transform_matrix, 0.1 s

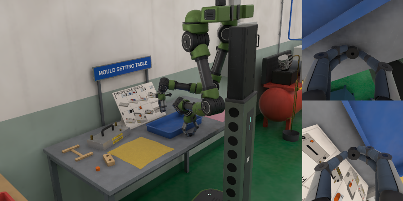R 520 -50 94, 0 -1 -100, -82 57 0, 22, tips 0 -19 145, 12 19 145, -12 20 146. L 194 90 17, 0 0 -100, -64 -77 0, 25, tips 0 23 145, 12 -20 147, -12 -19 147. Base. Camera -693 1682 833, 58 -76 -30, -81 -59 -5
right matrix: -0.572 -0.820 -0.002 0.520 -0.820 0.572 -0.005 -0.050 0.005 -0.001 -1.000 0.094; gripper: 0.022; thumb: 0.000 -0.019 0.145; index: 0.012 0.019 0.145; middle: -0.012 0.020 0.146
left matrix: 0.767 -0.642 -0.001 0.194 -0.642 -0.767 -0.002 0.090 0.001 0.002 -1.000 0.017; gripper: 0.025; thumb: 0.000 0.023 0.145; index: 0.012 -0.020 0.147; middle: -0.012 -0.019 0.147
base: 0.000 0.000 0.000

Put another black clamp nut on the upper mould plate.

right gripper: 0.006; thumb: 0.000 -0.011 0.143; index: 0.012 0.012 0.143; middle: -0.012 0.014 0.144
left matrix: 0.766 -0.642 -0.002 0.194 -0.642 -0.766 -0.001 0.090 -0.001 0.002 -1.000 0.016; gripper: 0.010; index: 0.012 -0.017 0.147
